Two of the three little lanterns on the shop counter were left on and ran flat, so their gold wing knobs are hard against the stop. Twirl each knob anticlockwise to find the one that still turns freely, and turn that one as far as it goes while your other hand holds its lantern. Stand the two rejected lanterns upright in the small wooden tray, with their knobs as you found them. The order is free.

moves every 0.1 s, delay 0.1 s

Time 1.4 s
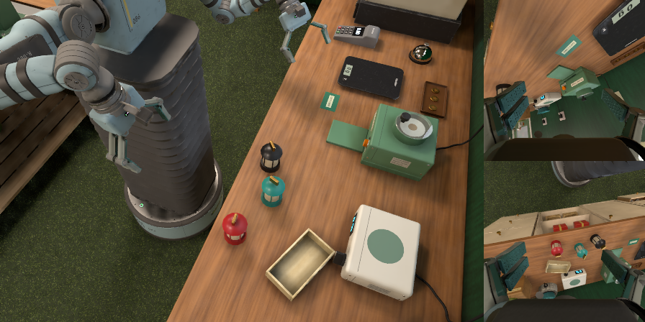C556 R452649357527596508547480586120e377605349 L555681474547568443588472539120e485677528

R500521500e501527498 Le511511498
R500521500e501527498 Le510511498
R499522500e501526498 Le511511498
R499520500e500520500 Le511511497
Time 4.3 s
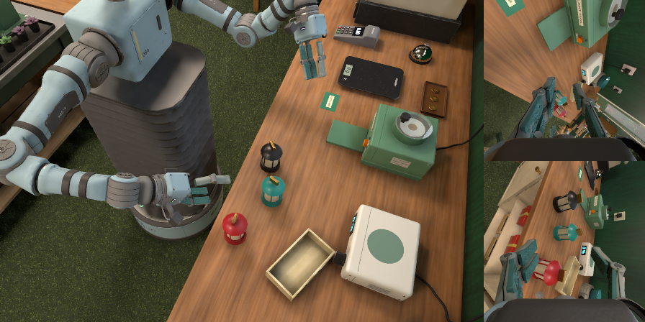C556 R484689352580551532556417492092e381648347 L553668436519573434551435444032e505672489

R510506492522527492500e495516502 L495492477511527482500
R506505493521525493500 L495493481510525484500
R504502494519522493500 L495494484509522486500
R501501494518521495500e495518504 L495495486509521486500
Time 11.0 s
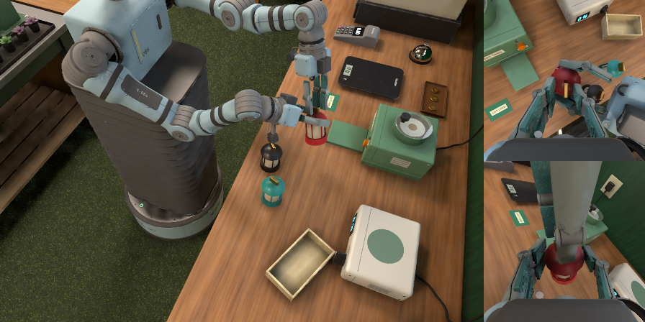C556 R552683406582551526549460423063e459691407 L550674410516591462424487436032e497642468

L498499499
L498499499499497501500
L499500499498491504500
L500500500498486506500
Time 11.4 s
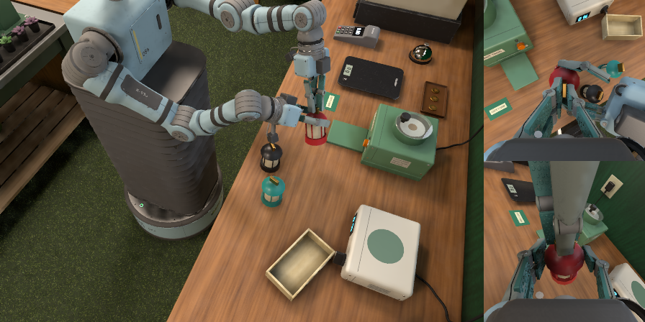C556 R551683406582551526550460423063e459690407 L549673409516591463426486434008e497642467

L500499500497485506500
L500500500498490504500
L500500500499496502500
hold
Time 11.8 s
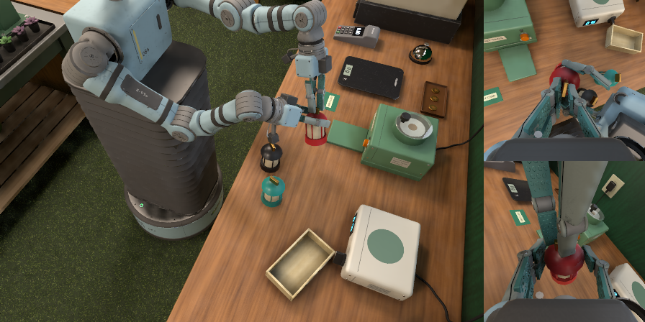C556 R552683406581551527551460423063e459690406 L549674409516592463438480424011e497641467

L500500500500499500495
hold
L500500500499499500521
hold
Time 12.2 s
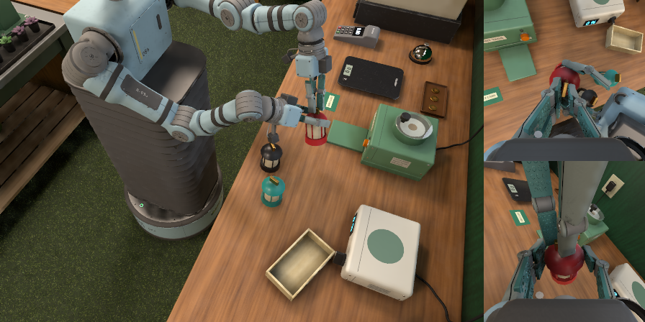C556 R552683406582551527550460423063e459690406 L549673409516591463438480424011e497641467

hold
L500500500500499501500
L499497501
L497487506
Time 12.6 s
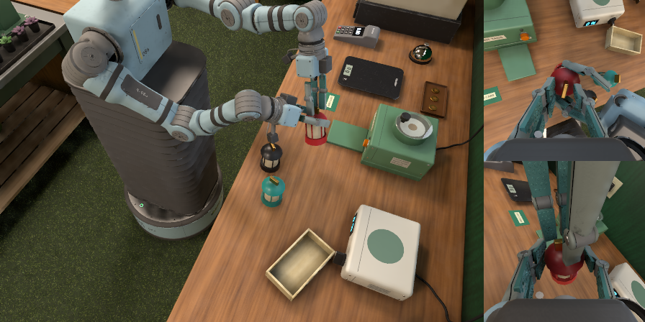C556 R552683406582551526549460423063e459691407 L549674409516591463439479423032e497641468

R500499499 L496477510
R499498493501502501500 L495472512
R498498483502506501500 L495473512
R497497466504511501500 L496484507
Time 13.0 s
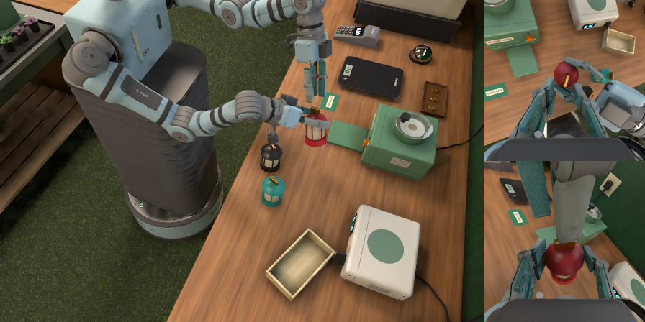C556 R551683403582551525548461421063e459690406 L548663414516591462440479423032e498640468

R496496451506515502500
R495496441507519502500 L499499499
R495495436508522501500
R495496434509523500500
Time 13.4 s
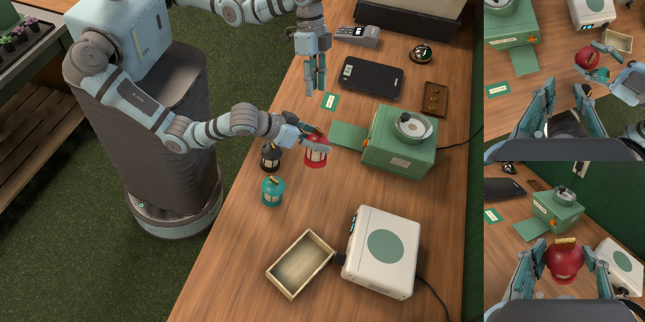C556 R550681381585552510528471409063e457689395 L547661414516591462440479423032e498639469

R495497436508523499500
R494500436508524499500
R494503436508524498500
R494508436508522497500
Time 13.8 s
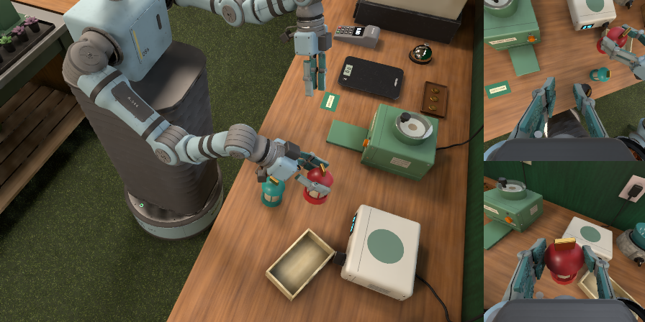C556 R549681353585552488496485401063e454684383 L547661414516591462439479423032e498639469

R494514437508520497500
R494522444507517497500
R495529451505514497500
R496533471503509498500
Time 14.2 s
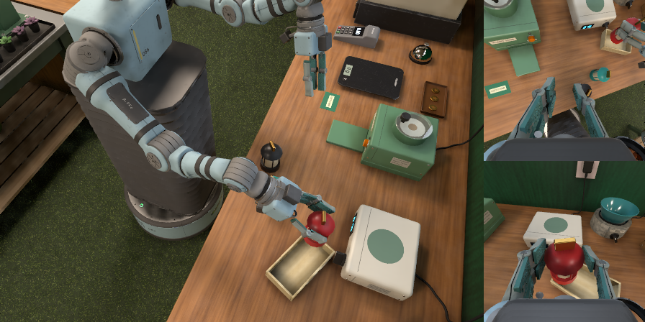C556 R547689327582551472469498405063e452679374 L547661414516591463439479423032e498639469

R497535488501505499500
R499530498
R500522501
R500514502
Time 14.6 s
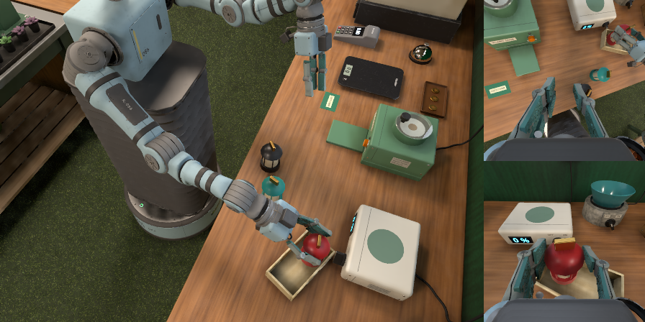C556 R546703321581550468463500407063e451679374 L547661414516591463439479423032e498639469

R500507501
R500503501
hold
hold
hold
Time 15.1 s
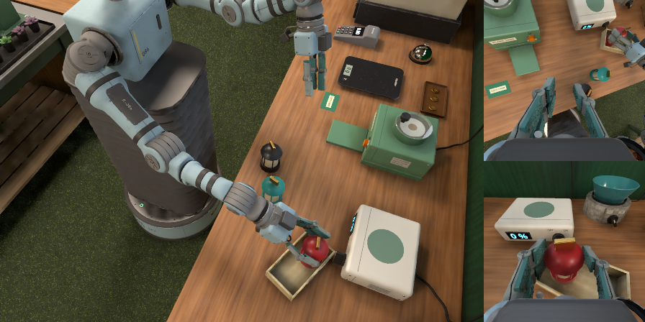C556 R546706321580550468463500407063e451680374 L547661414516591463439479423032e498639469

R500501500500500500523
hold
hold
R500499500
hold
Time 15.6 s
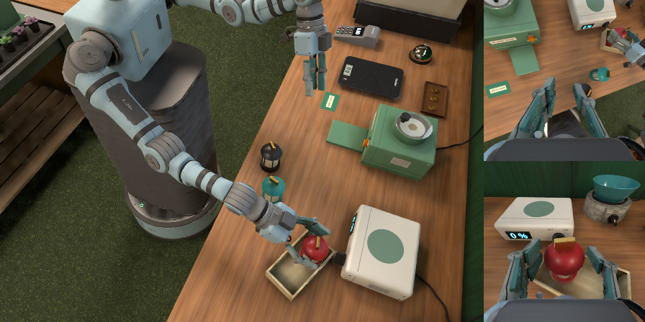C556 R546706321580550468463500407086e451680374 L547661414516591463439479423032e498639469

hold
R498497501
R495494502
R488487505501499500500
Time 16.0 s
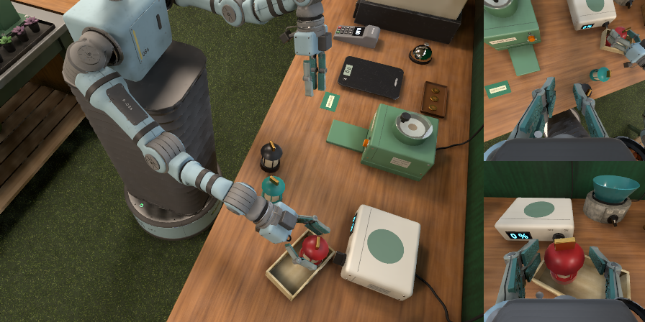C556 R546705321580550468463500407086e450681374 L547661414516591463439479423032e498639469

R480478509
R471471515500495500500
R464467521500490501500
R459469529501486502500
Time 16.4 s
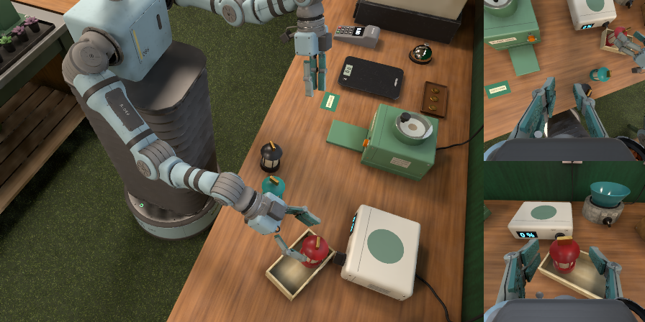C556 R537697325581550470466500406086e442688372 L547661414516591463439479423032e498638469

R457476537501483501500
R458487545501482500500
R463499551501482500500
R471511552501484500500
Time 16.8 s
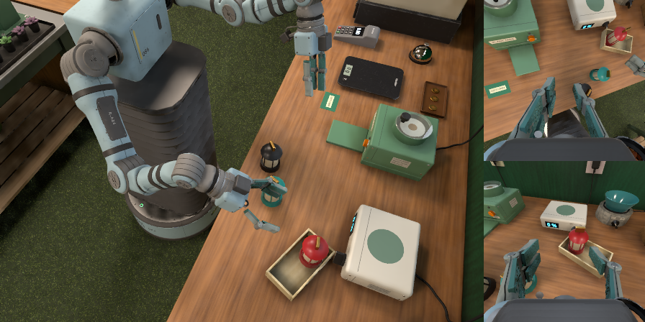C556 R518686340585551488486499401086e423692364 L547661414516591463439479423032e498638469

R481521549501488500500
R490522540501491500500
R495517527501493500500
R498510515
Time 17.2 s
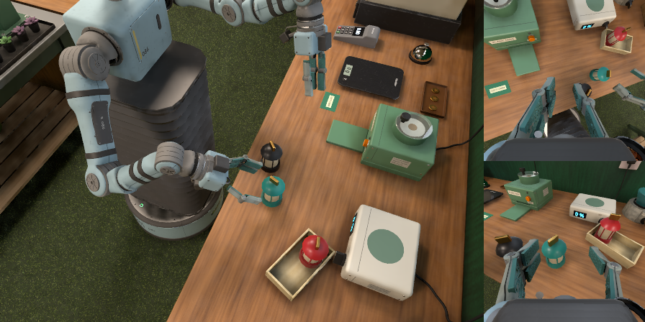C556 R509693360587550502502499400086e409698366 L547661415516591463439479423032e498638469

hold
hold
hold
R504504501500500500506
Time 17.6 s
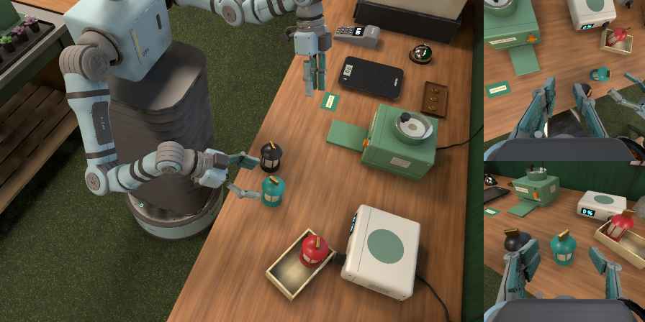C556 R508696364586550505506500400086e408700367 L547661414516591463439479423032e498639469

R510509501
R517515502
R522519502
R523517502
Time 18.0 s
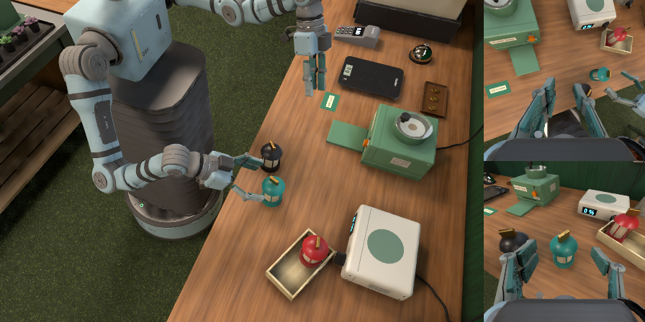C556 R512699364586550505506500400092e413703372 L547661414516591463439479423032e498639469

R519513502
R512508501
R507505501
hold
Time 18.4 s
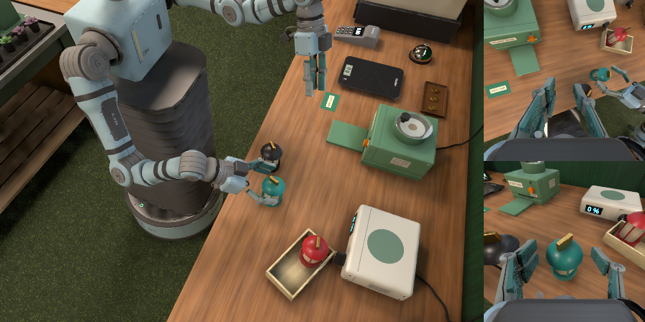C556 R521706365586550505506500400092e421705378 L547661414516591463440479423032e498639469

R501500500
hold
hold
R500500500500500500460
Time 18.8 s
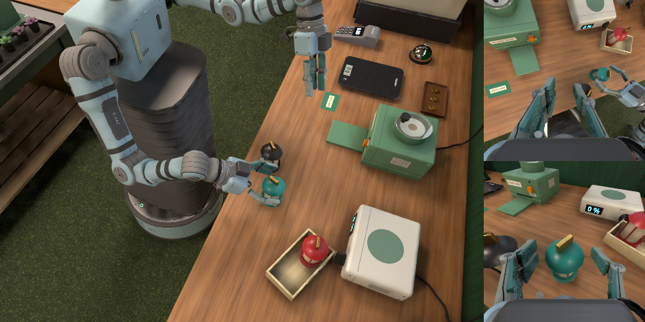C556 R522706365586550505506500400092e422706379 L547661414516591463439479423032e498639469

R500500500500500500460
R500499500500500500460
R499499500500500500463
hold
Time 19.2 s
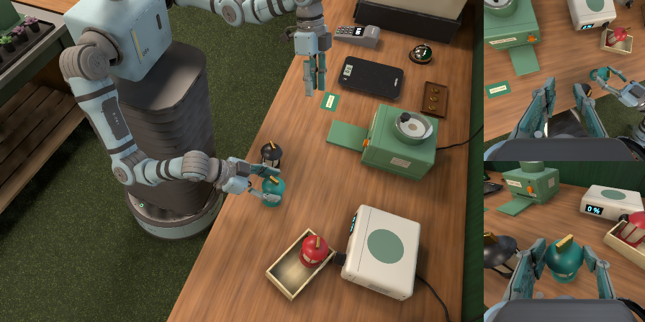C556 R522706365586550505506500400064e422706379 L547661414516591463439479423032e498639469

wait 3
R500499500
R500495500
R501488501
R505478505498498500500
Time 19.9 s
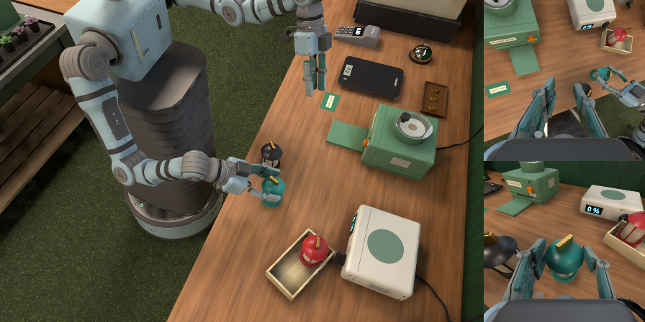C556 R522705365586550505506500400064e422705379 L547661414516591463439479423032e498639469

R511469510497496500500
R521465519494492500500
R529466528491489499500
R533472536488487499500
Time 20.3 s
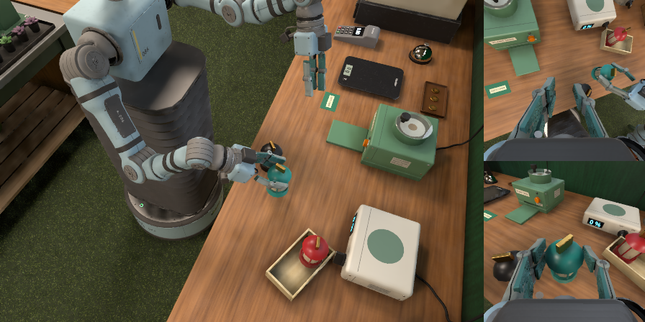C556 R527693369586551508513495401064e433701380 L547661414516591463439479423032e498639469

R534478541487485498500
R532485545487484497500
R529491546487484497500 L499500500500499500500
R526496545488485497500 L500502499499496501500
